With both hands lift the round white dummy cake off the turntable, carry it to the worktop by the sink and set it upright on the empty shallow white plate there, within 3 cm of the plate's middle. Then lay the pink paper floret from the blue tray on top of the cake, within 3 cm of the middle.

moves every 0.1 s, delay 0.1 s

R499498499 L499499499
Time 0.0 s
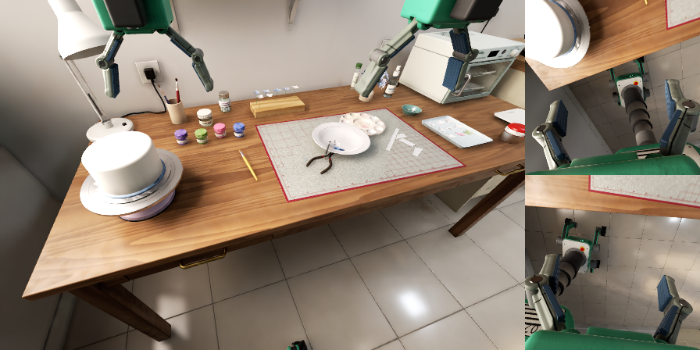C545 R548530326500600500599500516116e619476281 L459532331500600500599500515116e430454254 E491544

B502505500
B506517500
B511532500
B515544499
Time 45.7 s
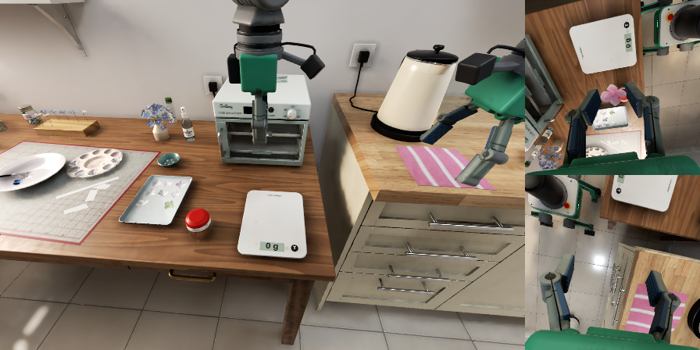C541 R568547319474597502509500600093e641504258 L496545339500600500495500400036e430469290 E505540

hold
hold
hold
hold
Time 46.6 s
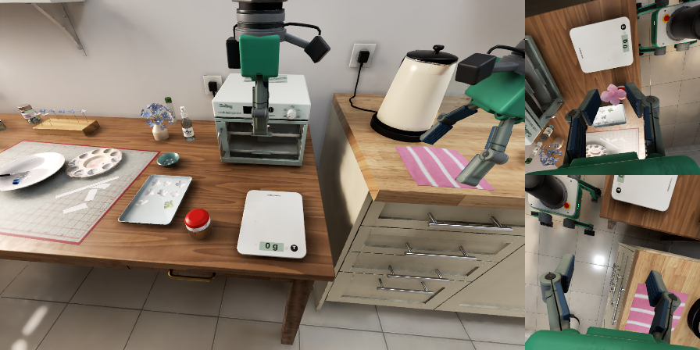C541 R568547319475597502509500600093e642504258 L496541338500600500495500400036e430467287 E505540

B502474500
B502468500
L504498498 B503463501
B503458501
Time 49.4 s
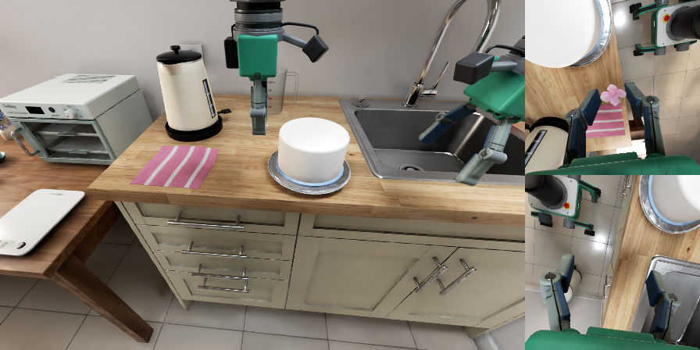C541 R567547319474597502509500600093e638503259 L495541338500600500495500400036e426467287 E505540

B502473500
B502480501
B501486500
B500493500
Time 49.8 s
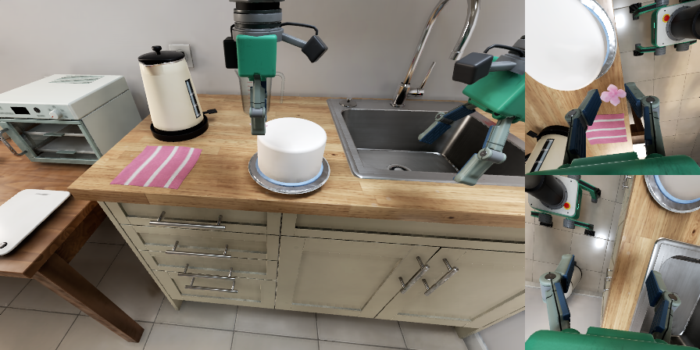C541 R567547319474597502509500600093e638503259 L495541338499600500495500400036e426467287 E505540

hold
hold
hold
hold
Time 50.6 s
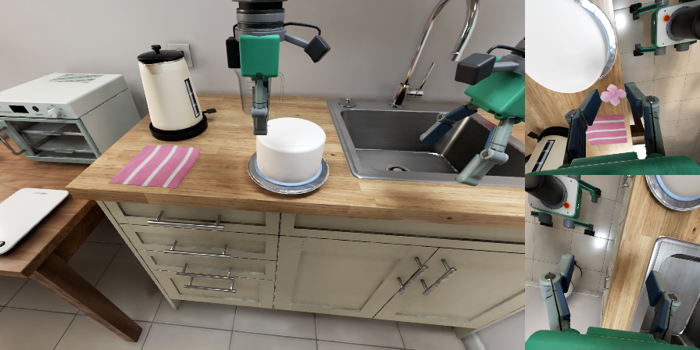C541 R568547319474597502509500600093e641504258 L496541338500600500495500400036e429467287 E505540

hold
L505500506
L512501514
L520502523
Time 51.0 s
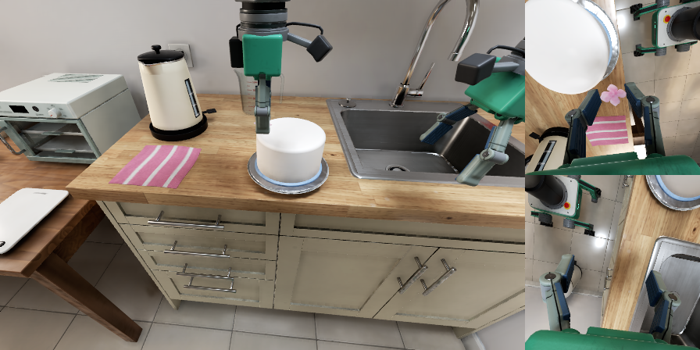C541 R568547319474597502509500600093e641504259 L498541340500600500495500400036e431468288 E505540

L525503528
L527506529
L524510527
L517515520
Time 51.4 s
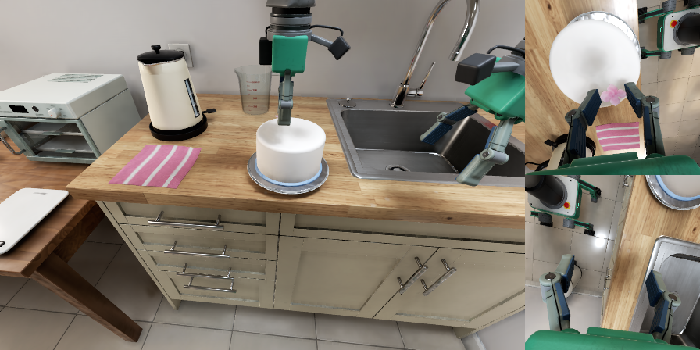C541 R568547319474597502509500600093e641504258 L508544351499600499495499400036e443477295 E505540

L509518511
L502516503
L499512500
L498508499
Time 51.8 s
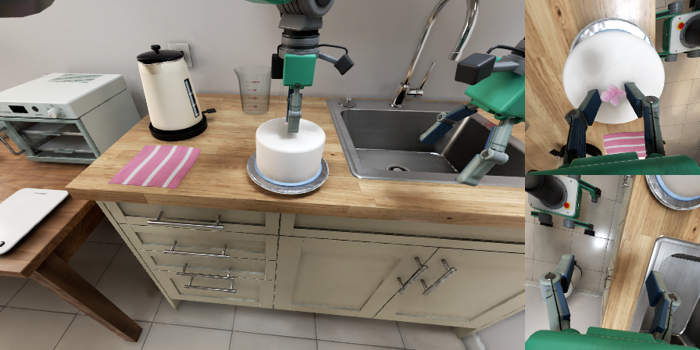C541 R568547319474597502509500600093e641504258 L512551356500600500495500400036e449485299 E505540

L498505499500500500513
L498502498
hold
hold
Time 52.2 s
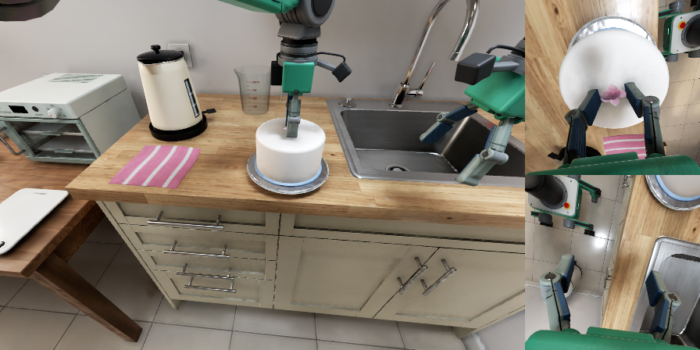C541 R568547319474597502509500600093e641504258 L512553356500600500495500400040e449485299 E505540

hold
hold
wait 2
L499488499
L499477498
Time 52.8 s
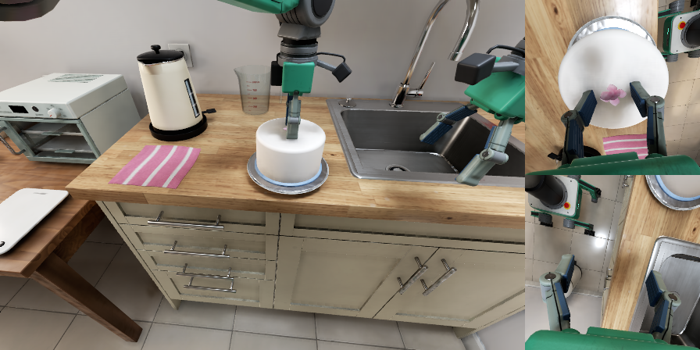C541 R568547319474597502509500600093e641504258 L512553356499600499495499400049e449485299 E505540

L496464495
L491461489
L481466481
L473477472e470475486
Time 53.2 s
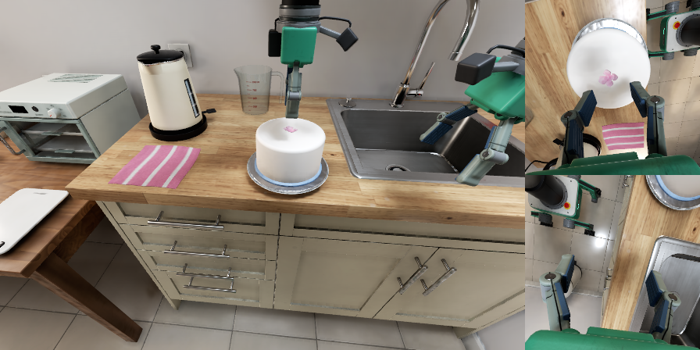C541 R568547319474597502509500600093e641504258 L510539353500600500495500400049e448480296 E505540

L468486466e463474484
L467492464
L468495464
L469496465
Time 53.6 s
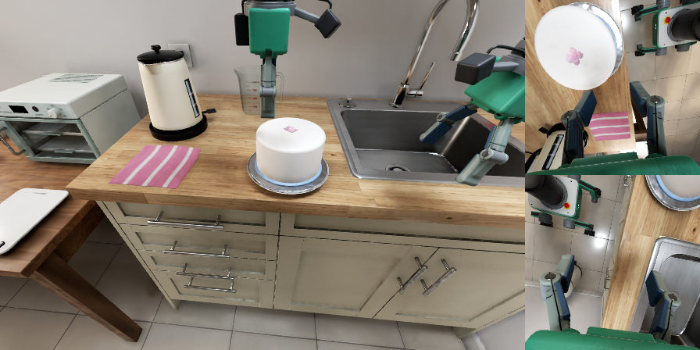C541 R568547319474597502509500600093e641504258 L498534340500600500495500400049e433468288 E505540

L473497470
L479497477
L488498487
L495499495
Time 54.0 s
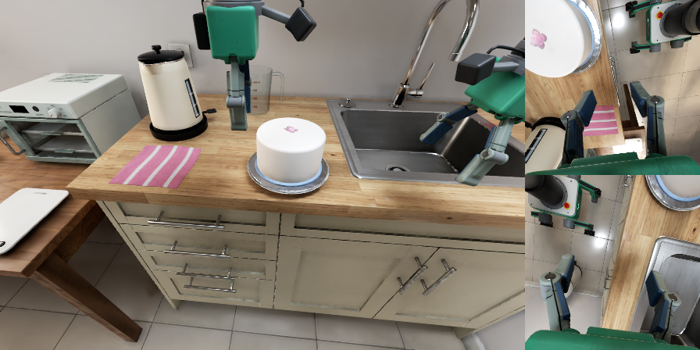C541 R568547319474597502509500600093e641504258 L488533329500600500495500400049e421461280 E505540

hold
L499499499
hold
hold
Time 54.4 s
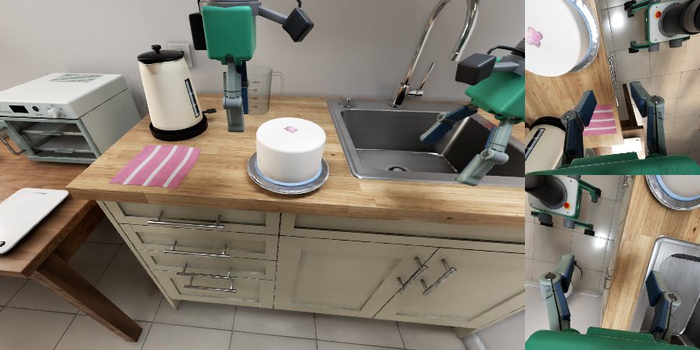C541 R568547319474597502509500600093e641504258 L487534328499600500495500400049e420461279 E505540

hold
hold
hold
hold
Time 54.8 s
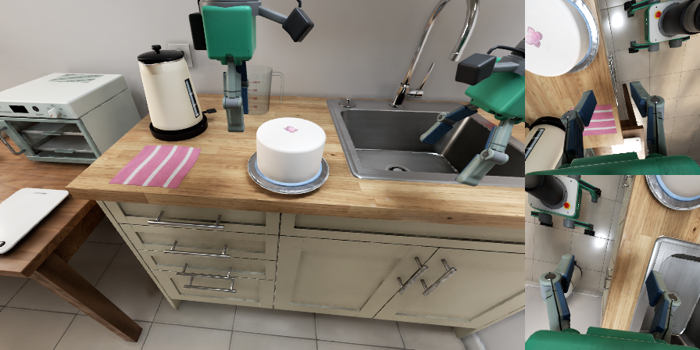C541 R568547319474597502509500600093e641504258 L487534328499600500495500400049e420461279 E505540

hold
hold
hold
hold
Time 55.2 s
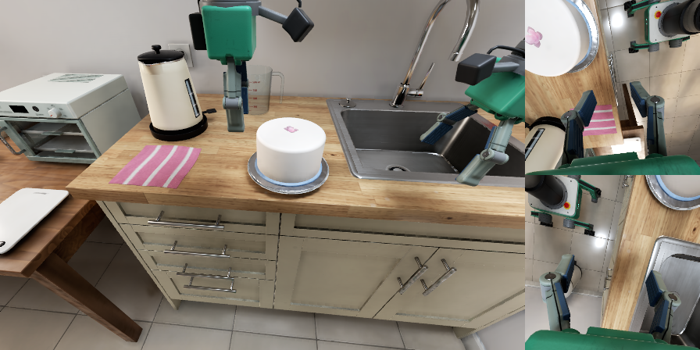C541 R568547319474597502509500600093e641504258 L487534328499600500495500400049e420461279 E505540

done
